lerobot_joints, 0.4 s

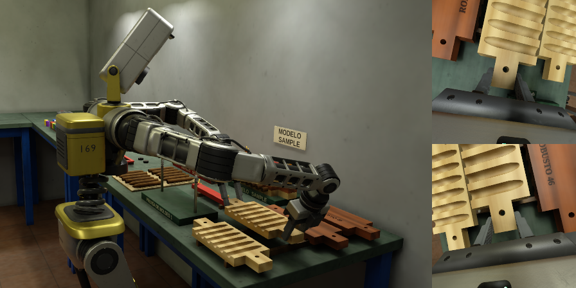R joints 76 83 -88 74 -60 84 -104, 381 -482 931, 1 48 -88, 100 -1 1, 44. L joints 91 -2 -105 85 -85 47 -5, 382 -186 931, 0 -48 -88, -100 1 0, 44. Torso joints 432. Base. Camera -403 -1316 1400, 52 83 -19, 85 -53 3
{"right_j1.pos": 76.1, "right_j2.pos": 83.1, "right_j3.pos": -87.9, "right_j4.pos": 74.1, "right_j5.pos": -60.0, "right_j6.pos": 83.6, "right_j7.pos": -103.5, "right_grip.pos": 40, "left_j1.pos": 91.3, "left_j2.pos": -2.3, "left_j3.pos": -104.9, "left_j4.pos": 84.9, "left_j5.pos": -84.7, "left_j6.pos": 46.8, "left_j7.pos": -5.1, "left_grip.pos": 40, "t1.pos": 432.2, "forward.pos": 0.0, "left.pos": 0.0, "turn_left.pos": 0.0}

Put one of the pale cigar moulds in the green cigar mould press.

{"right_j1.pos": 78.5, "right_j2.pos": 87.0, "right_j3.pos": -83.7, "right_j4.pos": 99.7, "right_j5.pos": -63.1, "right_j6.pos": 79.0, "right_j7.pos": -81.1, "right_grip.pos": 28, "left_j1.pos": 98.2, "left_j2.pos": 18.9, "left_j3.pos": -104.8, "left_j4.pos": 106.9, "left_j5.pos": -83.5, "left_j6.pos": 47.5, "left_j7.pos": -5.2, "left_grip.pos": 28, "t1.pos": 432.2, "forward.pos": 0.0, "left.pos": 0.0, "turn_left.pos": 0.0}
